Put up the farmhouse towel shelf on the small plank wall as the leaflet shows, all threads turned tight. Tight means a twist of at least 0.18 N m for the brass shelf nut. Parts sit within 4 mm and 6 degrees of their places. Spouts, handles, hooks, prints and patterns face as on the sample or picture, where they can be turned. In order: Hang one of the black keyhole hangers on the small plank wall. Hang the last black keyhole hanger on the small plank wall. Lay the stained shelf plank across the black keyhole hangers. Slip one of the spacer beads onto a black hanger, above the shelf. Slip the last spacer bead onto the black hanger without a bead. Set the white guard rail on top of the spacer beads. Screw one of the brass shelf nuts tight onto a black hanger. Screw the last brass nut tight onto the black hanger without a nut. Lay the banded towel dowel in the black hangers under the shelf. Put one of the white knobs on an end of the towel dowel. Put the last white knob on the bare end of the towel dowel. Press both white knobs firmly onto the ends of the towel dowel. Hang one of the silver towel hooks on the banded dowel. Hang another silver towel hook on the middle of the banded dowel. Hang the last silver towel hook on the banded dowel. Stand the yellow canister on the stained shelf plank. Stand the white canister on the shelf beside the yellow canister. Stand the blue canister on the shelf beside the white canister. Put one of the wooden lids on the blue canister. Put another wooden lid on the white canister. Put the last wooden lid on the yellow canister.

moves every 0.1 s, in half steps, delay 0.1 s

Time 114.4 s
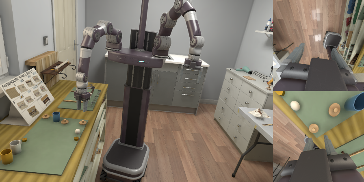C521 R425660543500600500409500541040e433537569 L590587534500600501403500526094e570479578

R523518461498482501500
R512510479498490501500
R504504492
R501500502499498498500
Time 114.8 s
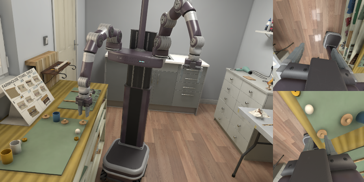C521 R430663535499600500405499530040e439544566 L590587534500600501403500526094e570479579

hold
hold
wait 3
R499500503
hold
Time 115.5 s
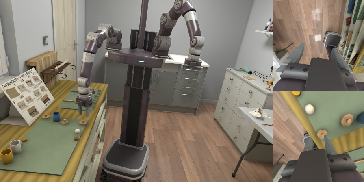C521 R430663535500600500404500529040e439544566 L590587534500600501403500526094e570479578

R499498503
R499498503
hold
B501500500
B507502500
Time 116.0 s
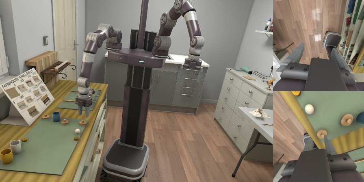C521 R429663535500600500404500529040e439544566 L590587534500600501403500526094e570479578

B519505500
R499500498 B533508500
B543510500
B549512500
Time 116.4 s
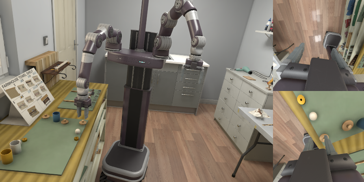C521 R429663526500600499404500529040e438545558 L590587525500600500403500526094e570479570

B552513500
B550512500
B543510500
B534508500
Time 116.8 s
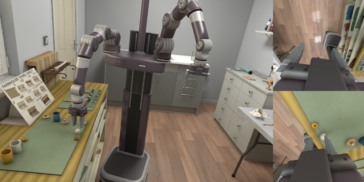C521 R429664501500600500404500529040e438544536 L589588499500600501403500526094e569479548

B522505500
hold
R500496506498500501500
hold
